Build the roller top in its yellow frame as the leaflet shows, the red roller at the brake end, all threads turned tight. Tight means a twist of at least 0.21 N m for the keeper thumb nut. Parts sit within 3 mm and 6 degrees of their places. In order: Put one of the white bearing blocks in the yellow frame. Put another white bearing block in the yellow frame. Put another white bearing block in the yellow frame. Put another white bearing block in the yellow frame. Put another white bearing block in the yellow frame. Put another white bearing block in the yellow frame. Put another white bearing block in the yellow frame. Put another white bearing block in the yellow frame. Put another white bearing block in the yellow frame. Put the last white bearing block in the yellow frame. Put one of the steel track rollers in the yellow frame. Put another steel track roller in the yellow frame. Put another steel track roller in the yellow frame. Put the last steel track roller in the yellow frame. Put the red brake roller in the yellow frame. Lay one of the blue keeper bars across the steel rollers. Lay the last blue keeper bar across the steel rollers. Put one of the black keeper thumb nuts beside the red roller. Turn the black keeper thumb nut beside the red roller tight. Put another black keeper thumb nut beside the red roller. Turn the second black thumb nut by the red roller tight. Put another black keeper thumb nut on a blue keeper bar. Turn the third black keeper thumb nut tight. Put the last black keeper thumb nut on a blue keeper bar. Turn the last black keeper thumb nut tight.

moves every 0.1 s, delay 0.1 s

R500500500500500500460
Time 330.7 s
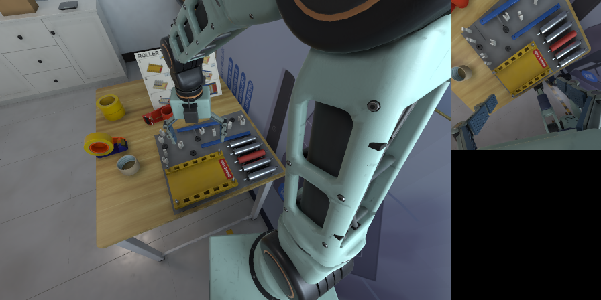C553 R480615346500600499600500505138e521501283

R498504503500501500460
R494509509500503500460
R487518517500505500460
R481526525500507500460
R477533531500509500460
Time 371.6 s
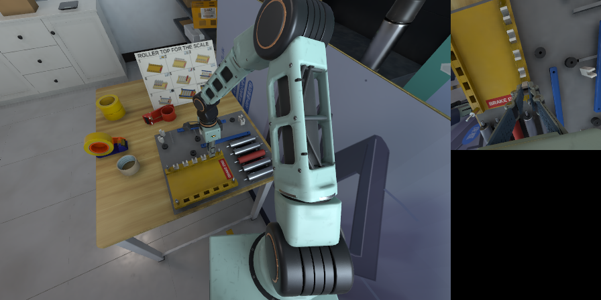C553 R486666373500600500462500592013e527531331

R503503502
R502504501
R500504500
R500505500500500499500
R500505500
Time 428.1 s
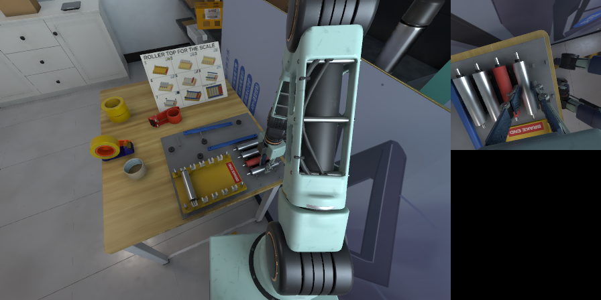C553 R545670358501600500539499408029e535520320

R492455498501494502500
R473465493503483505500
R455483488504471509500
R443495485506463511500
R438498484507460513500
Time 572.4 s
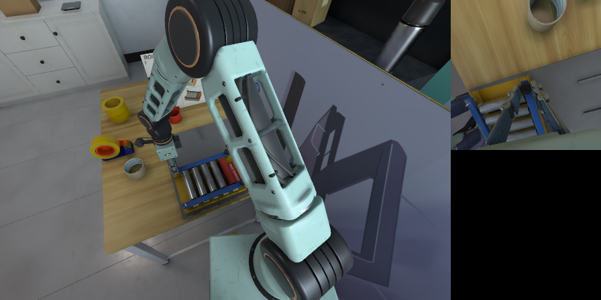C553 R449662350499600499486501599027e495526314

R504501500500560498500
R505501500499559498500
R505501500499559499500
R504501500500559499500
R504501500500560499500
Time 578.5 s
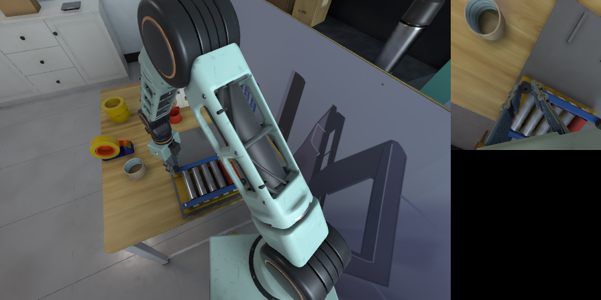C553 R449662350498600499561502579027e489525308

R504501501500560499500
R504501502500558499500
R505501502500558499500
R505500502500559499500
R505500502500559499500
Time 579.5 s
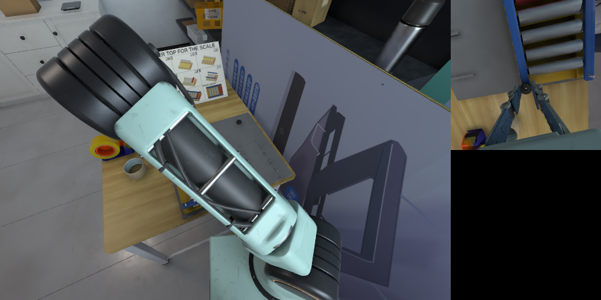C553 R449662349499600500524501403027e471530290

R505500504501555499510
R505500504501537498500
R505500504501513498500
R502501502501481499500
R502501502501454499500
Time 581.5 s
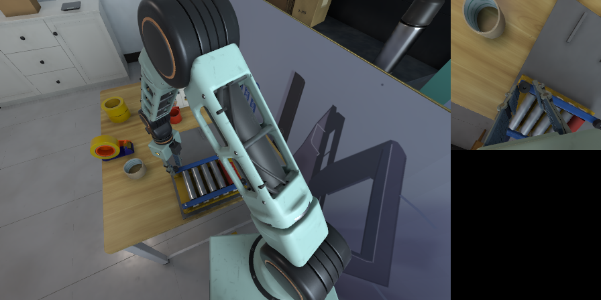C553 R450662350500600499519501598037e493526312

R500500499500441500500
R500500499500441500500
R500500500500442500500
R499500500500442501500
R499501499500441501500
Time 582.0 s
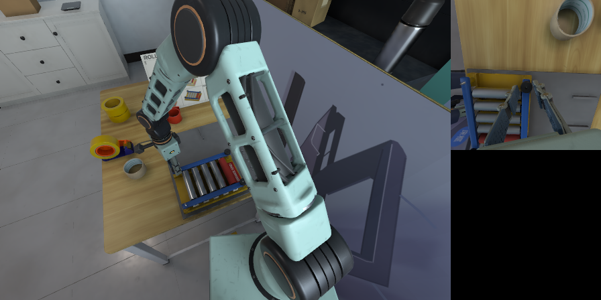C553 R450662350501600499420501560037e501528320

R500500499500441500500
R499500500501445500486
R500500500500464500500
R500500499500484500500
R500500500500495501500
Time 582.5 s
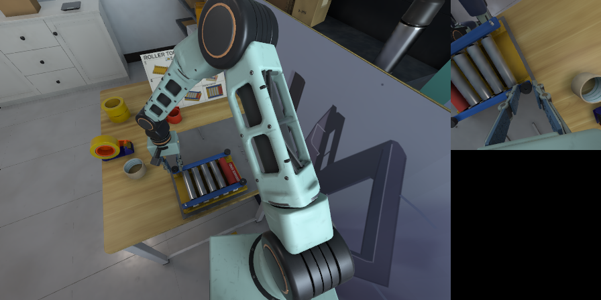C553 R450662350502600500403502476028e507531325

hold
hold
R500500500500500500495
Re497499497
hold
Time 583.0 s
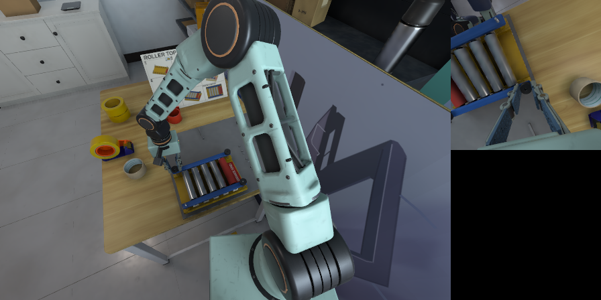C553 R450662350501600500404501473027e507530325

hold
hold
R500500500500525500500
R501500500499550499500
R501500500499558499500
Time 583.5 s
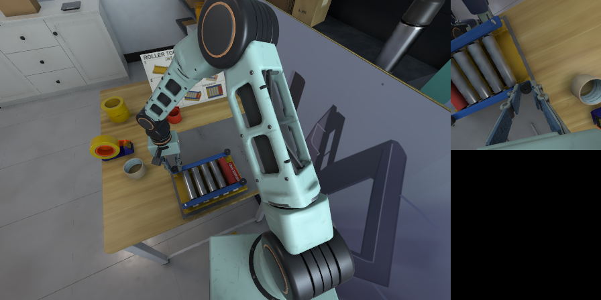C553 R450662350501600500400501499027e504529322

R501501500500559499500
R502501501500559499500
R502501501500559499500
R503501501500559499500
R503501501500558499500
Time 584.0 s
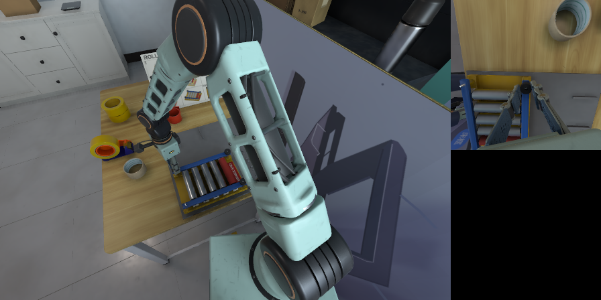C553 R449662350500600499446501584027e498527317

R503501501499558499500
R503501501499559499500
R503501501500559499500
R503501501500558498500
R503501502500558499500
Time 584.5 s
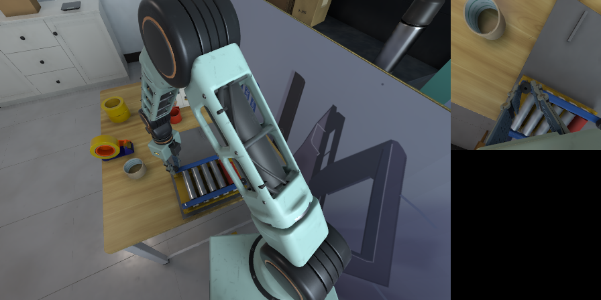C553 R449662350498600499561502579027e489525308

R503501502500559499500
R504501503500559499500
R504501503500559499500
R505500503501559499500
R505500503501559499500
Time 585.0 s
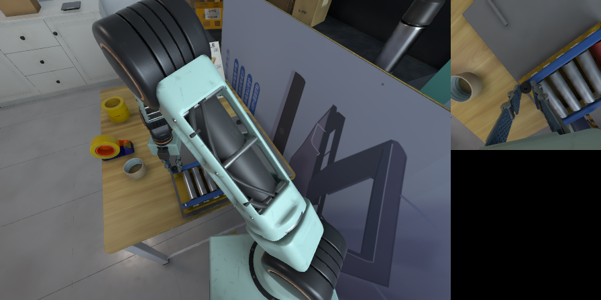C553 R449662349498600499600502491027e482526301

R505500504501559499500
R506500504501559498500
R506500504501559498500e479510480
R507500504501559499500e479511480
R507500504501559499500e480512482
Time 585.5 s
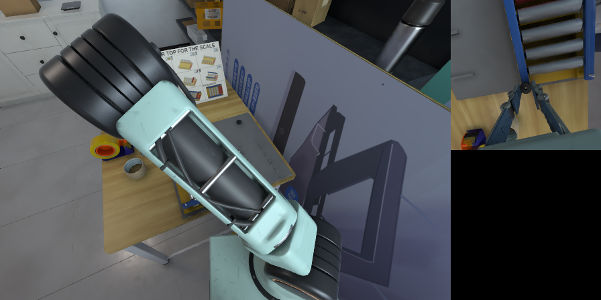C553 R449662349498600500535500406027e473529292

R507500504501556498510e482512484
R507500504501537497500e488509489
R504500504501513498500
R501501502501480499500
R501501502501454499500
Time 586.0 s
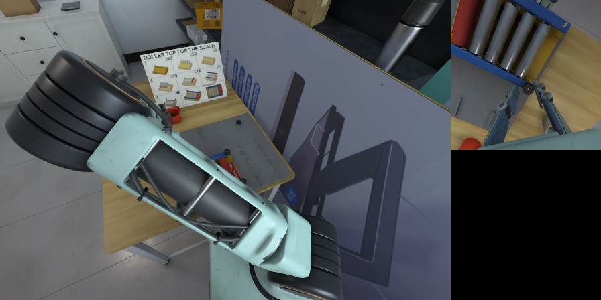C553 R449662350500600500463500407037e467533287

R502501501500442499500
R501500500500439499500
R499500499500439499500
R498500499500440500500
R499500500499441500500
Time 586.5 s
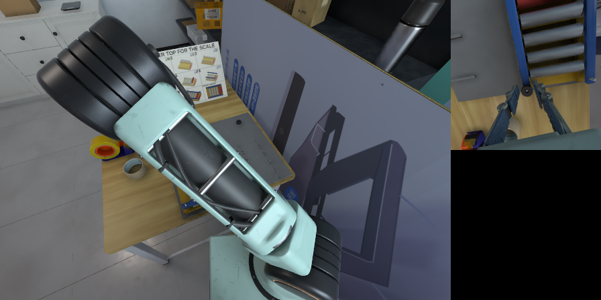C553 R450662350500600501565501424037e476528296

R500500500499442500500e514496514
R499500499499442500500
R499500499500441500500
R499500500500442500500
R499500499500441500500
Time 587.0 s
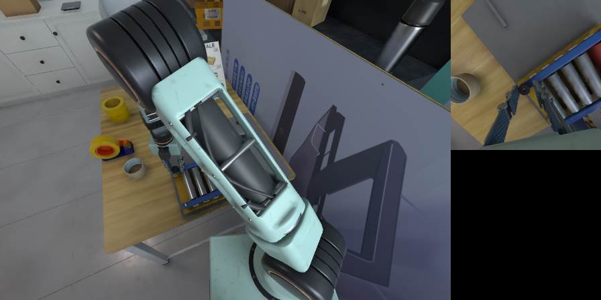C553 R450662350499600500597501525037e484526304

R499500499500442500500
R500500499500441500500
R500500500500441500500
R499500500500441500500
R499500499500442499500
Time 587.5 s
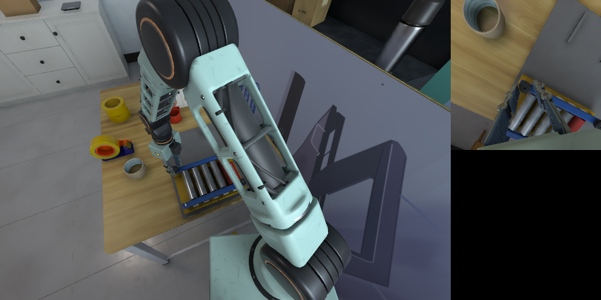C553 R450662350499600499520501598037e493526312

R500500499500441500500
R500500499500441500500e513503513
R500500499500441500500
R499500499500441500500
R500500500500441500500
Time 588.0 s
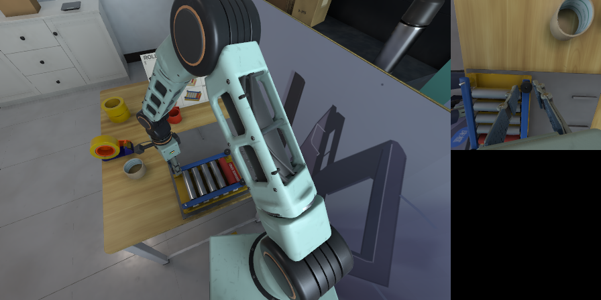C553 R450662350501600500420501560037e501528320

R500500500500442500500
R499500499500445501486
R499500499500464501500e507504506
R500500500500483500500
hold
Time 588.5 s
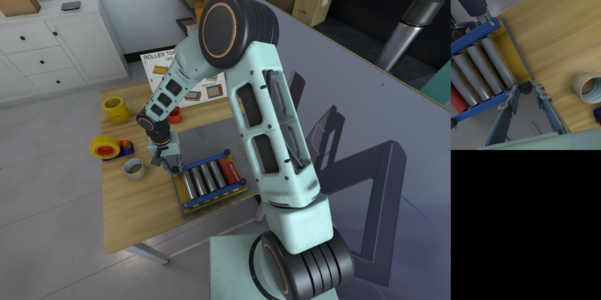C553 R450662350501600500403501476027e506530325

R500500500
hold
R500500500500500500495
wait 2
R500500500500525500500
R500500500500550500500
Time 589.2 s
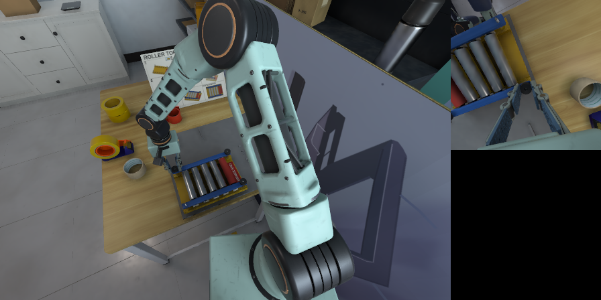C553 R450662350501600500401501488027e505530324

R501500501500559500500
R501500501500558499500
R502500501500559499500
R502501501500559499500
R502501501500559499500
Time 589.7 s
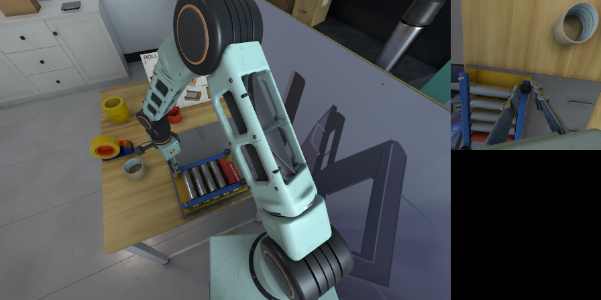C553 R449662350500600499437501578027e499527318

R503501501500558499500
R503501501500558499500
R503501501499559499500
R503501501499559499500
R504501501500559499500
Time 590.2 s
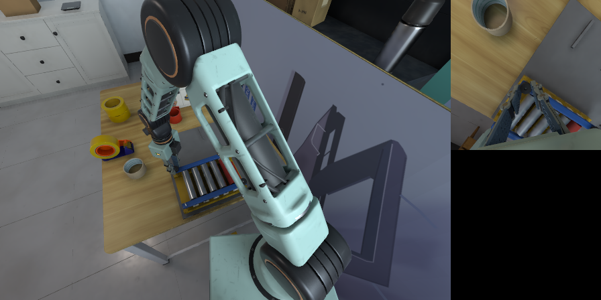C553 R449662350499600499552502586027e490526309

R504500501500559499500
R504500501500559499500
R504500502500559499500
R504500502500560499500
R505500502500559499500
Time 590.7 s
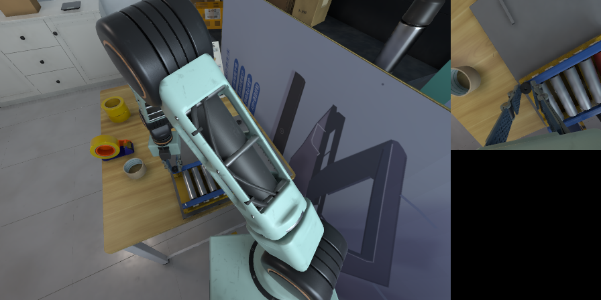C553 R449662349498600500600502491027e482526301

R505500502501559499500
R505500503501559499500
R505500503501559499500e480508481
R506500503501560499500e479510481
R506500503501559499500
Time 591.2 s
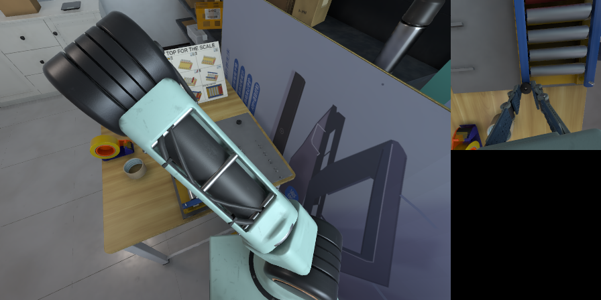C553 R449662349498600500535501406027e473529292

R506500504501559499500
R506500504501556498510
R506500504501537498500
R506500504501513498500
R503501502501481499500
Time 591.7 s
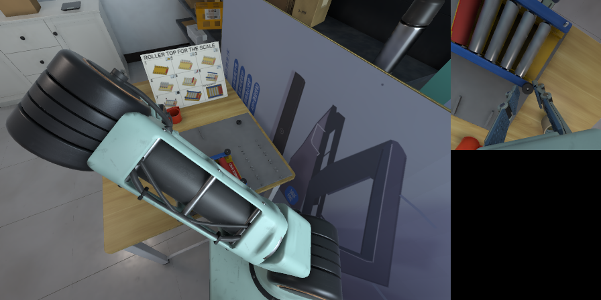C553 R449662349500600500460500409037e466534286

R502501501501454499500
R501501501500442499500
R500500500500440499500
R499500499500440499500
R499500499499441499500e514494514
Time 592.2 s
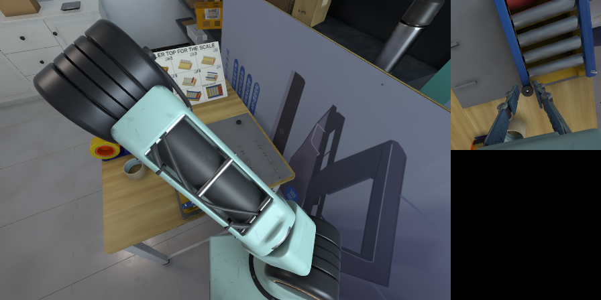C553 R450662350500600501556501417037e474528294

R499500500499441500500
R499500499499441500500
R500499499500441500500
R499500500500441500500
R499500500499442500500
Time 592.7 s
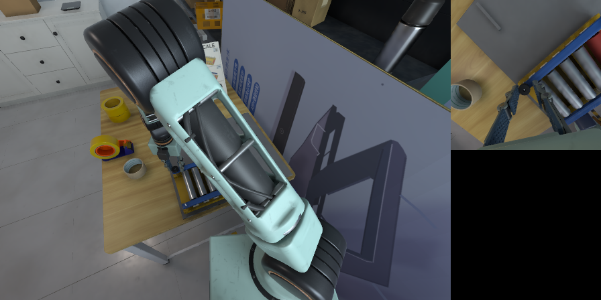C553 R450662350499600500599501514037e483526302

R499500499499442500500
R499500499500442500500e513499513
R500500499500441500500
R500500499500441500500
R500500500500442500500
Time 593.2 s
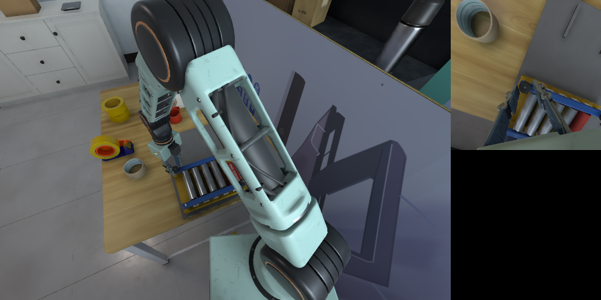C553 R450662350500600499530501595037e491526310

R499500499500441500500
R499500499500442500500
R499500500500441500500e512504512
R499500500500441500500
R500500499500442500500
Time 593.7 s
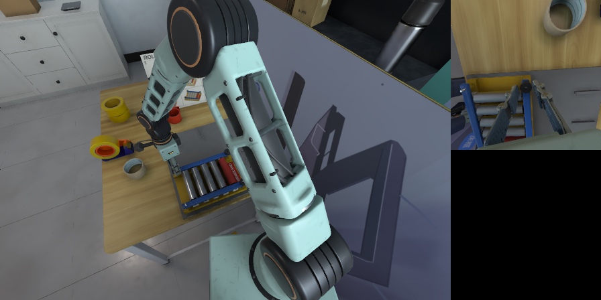C553 R450662350501600499427501568037e499527318

R500500499500442500500
R500500499500441500500
R499500500500445501463
R500501500500463501500
R500500500500484500500
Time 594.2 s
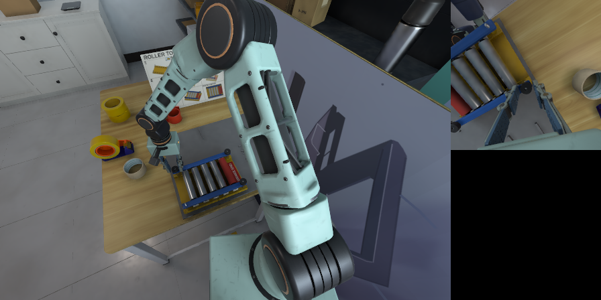C553 R450662350501600500403501478029e506531325

R500500499500495500500
R500500499
hold
hold
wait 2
R500500499500525500500
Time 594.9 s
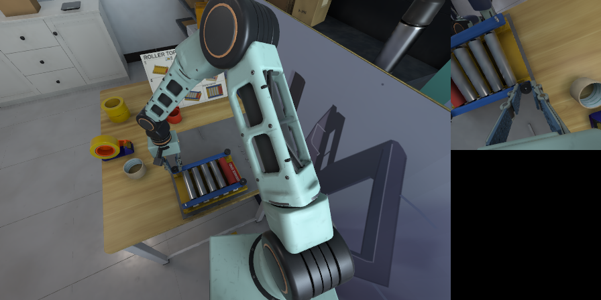C553 R450662350501600500404501473027e507531325

R501500500499550500500
R501500500499559500500
R501500500500560500500
R501500500500559499500
R502500500500559499500
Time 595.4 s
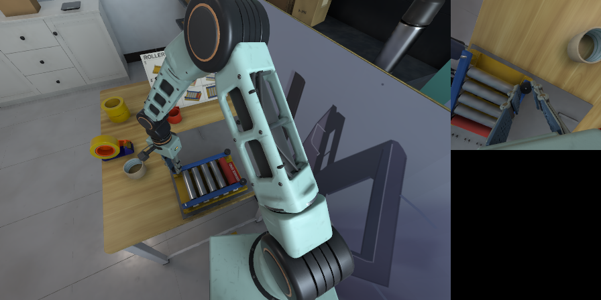C553 R450662350500600499421501561027e499528319

R502500500499559499500e482496484
R502500501499559499500
R503501501499559499500
R503501501499560499500
R503501501499560499500
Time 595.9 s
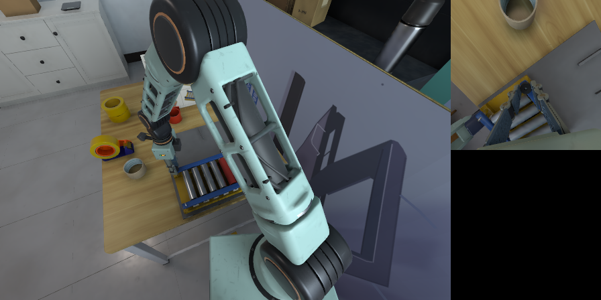C553 R449662350499600499521501598027e491526310

R503500501499559499500
R504500501499559499500
R504500502499559500500
R504500502500559500500
R504500502500558500500
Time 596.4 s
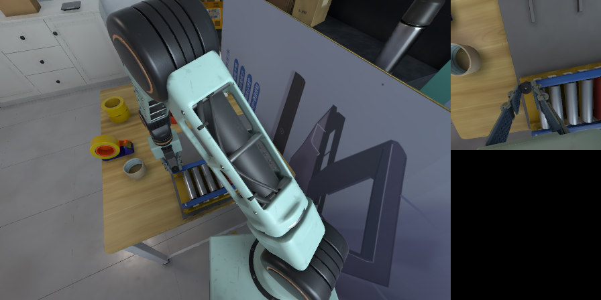C553 R449662349498600500597502523027e483526302

R505500502500559500500
R505500502500559499500
R505500503501559499500
R505500503501557499500
R505500503501545499500
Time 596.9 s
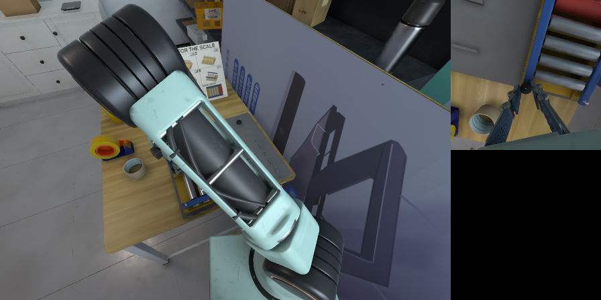C553 R449662349498600500572501431027e476528295

R505500503501532499500
R506500503501526499500
R506500504501526499500
R506500504501525499500
R506500504501525499500
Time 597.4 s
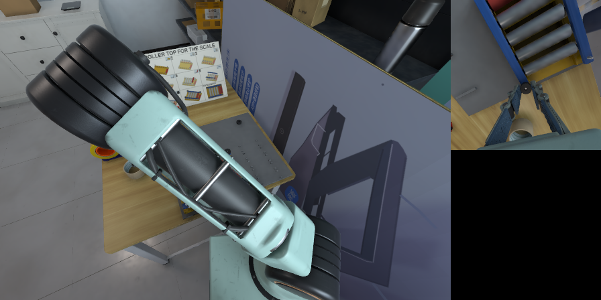C553 R449662349499600500510501400027e470531290

R506500504501526498500
R506500504501525498500
R506500504501525499500
R506500504501525499500
R507500504501525499500
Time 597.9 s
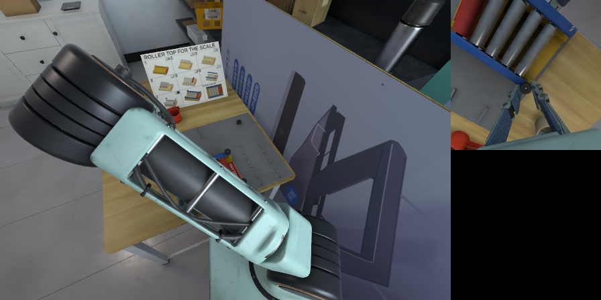C553 R448662349499600500467500406027e467533287

R507500505501525498500
R507500505500526498500
R507500505501526498500e490510492
R507500505501525499500e491509492
R507500505501523499500
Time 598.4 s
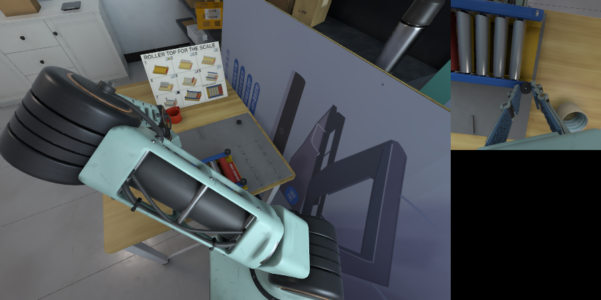C553 R448662349500600500424499435027e463537282

R507500505501515498500
hold
hold
hold
R501500500500500500500
hold
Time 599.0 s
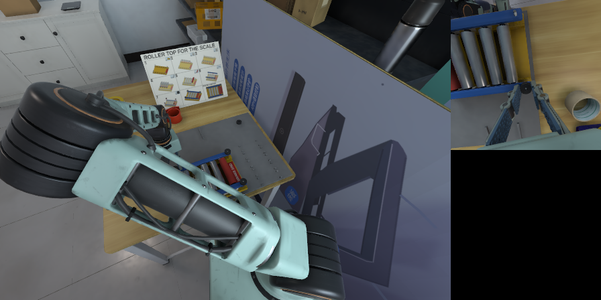C553 R448662349500600499414499450027e462538281

hold
R501500501
R500500500500500500500
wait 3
R503500502501502499510
R506500504501501499500
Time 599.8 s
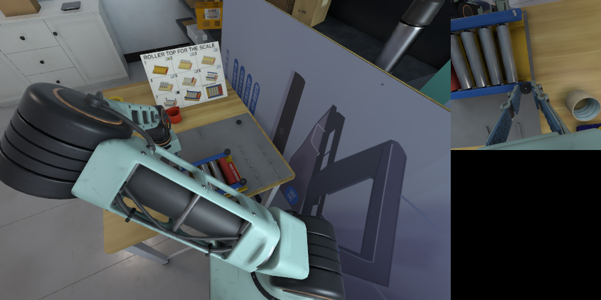C553 R448662349500600500413499450027e461538281

R506500504501480499500
R502500502500455499500
R503500500500444498500
R503500500500442499500
R502500500499441499500
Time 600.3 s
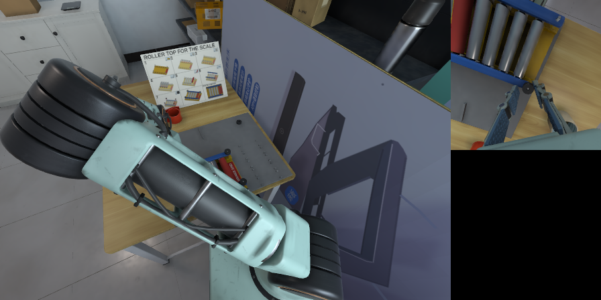C553 R450663350500600501470501405037e467533287

R499500500499442499500
R498500500499443500500e514491514
R499499500499442500500
R499500500500442500500
R499500499500443500500
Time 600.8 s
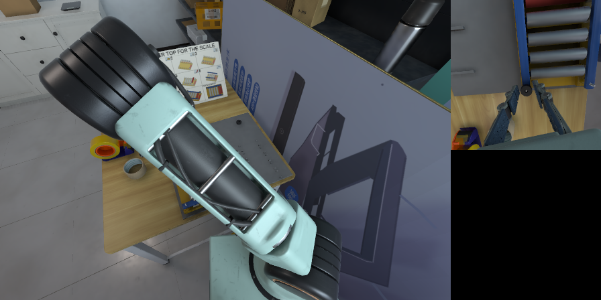C553 R450663350500600501571501430037e475528295

R499500499499443500500
R499500500499442500500
R499500500500442500500
R499499499500443500500
R500499499499443500500
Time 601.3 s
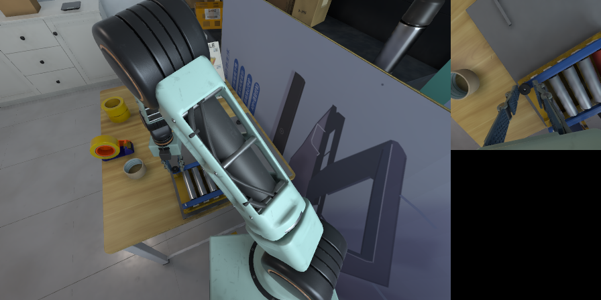C553 R450662350499600500595501531037e484526304

R500500500499446500463e512500512
R500501500500465500500
R499500499500484500500
R502500501500495500500
hold
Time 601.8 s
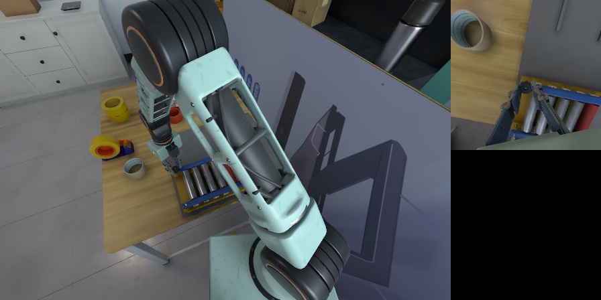C553 R449662349499600499564501577027e488526307

hold
R502500501500525499500
R502500501500547499500
R503500501500544500500
R503500502500534500500
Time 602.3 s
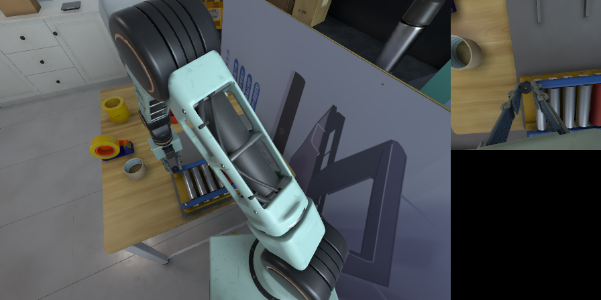C553 R449662349499600499592502540026e485526304

R503500502500529500500
R503500502500527500500
R503500502500527500500
R503500502500526500500
R503500502500520499500
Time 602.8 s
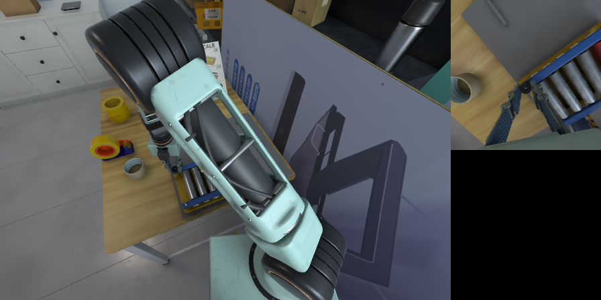C553 R449662349498600500600502497026e482526301

R504500502501514499500
R504500502501512500500
R504500502500511500500
R500500500500499500500
hold
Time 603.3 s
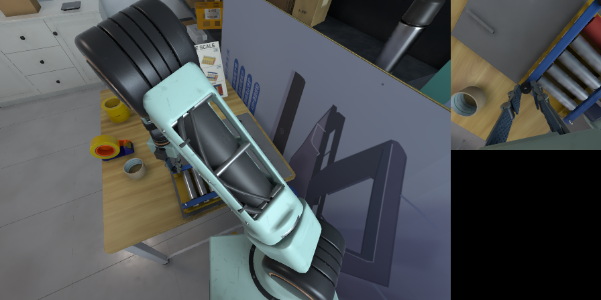C553 R449662349498600500597502478026e480527299

hold
hold
hold
R501500500500513500500
R501500500500524500513
R501500500500519500500
